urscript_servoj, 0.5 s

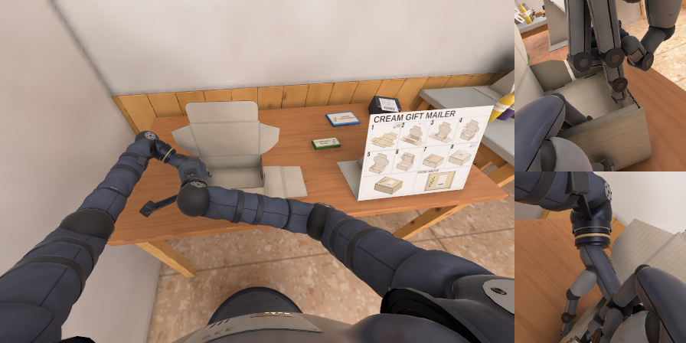R joints 43 -2 -72 99 -8 -85 61, 494 157 883, 33 9 -94, 90 25 35, 0, tips 21 44 80, 17 48 124, 6 44 75, -10 40 66, -22 39 60. L joints 51 22 -37 49 93 -100 -72, 533 161 810, -38 -18 -91, 3 98 -20, 3, tips 15 -36 123, 20 -53 126, 5 -53 126, -12 -56 120, -28 -89 109. Torso joints 664. Base. Head -7 51. Camera 121 -10 1370, 63 -7 -77, -12 -99 0
servoj([0.7565, -0.0398, -1.2484, 1.7350, -0.1459, -1.4840, 1.0638]) # right
rq_move(255) # right
set_thumb([0.021, 0.044, 0.080]) # right
set_index([0.017, 0.048, 0.124]) # right
set_middle([0.006, 0.044, 0.075]) # right
set_ring([-0.010, 0.040, 0.066]) # right
set_little([-0.022, 0.039, 0.060]) # right
servoj([0.8849, 0.3881, -0.6481, 0.8625, 1.6243, -1.7433, -1.2551]) # left
rq_move(248) # left
set_thumb([0.015, -0.036, 0.123]) # left
set_index([0.020, -0.053, 0.126]) # left
set_middle([0.005, -0.053, 0.126]) # left
set_ring([-0.012, -0.056, 0.120]) # left
set_little([-0.028, -0.089, 0.109]) # left
set_torso([0.664])
set_base([0.000, 0.000, 0.0000])
set_head([-0.1200, 0.8882])

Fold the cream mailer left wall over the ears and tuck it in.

servoj([0.7947, -0.0391, -1.2716, 1.6949, -0.1121, -1.4587, 1.0973]) # right
set_thumb([0.022, 0.044, 0.080]) # right
set_little([-0.021, 0.038, 0.060]) # right
servoj([0.9129, 0.3544, -0.6653, 0.7454, 1.6166, -1.7668, -1.2729]) # left
rq_move(255) # left
set_thumb([0.021, -0.074, 0.102]) # left
set_index([0.019, -0.030, 0.113]) # left
set_middle([0.005, -0.040, 0.119]) # left
set_ring([-0.012, -0.055, 0.119]) # left
set_little([-0.028, -0.089, 0.110]) # left
set_torso([0.663])
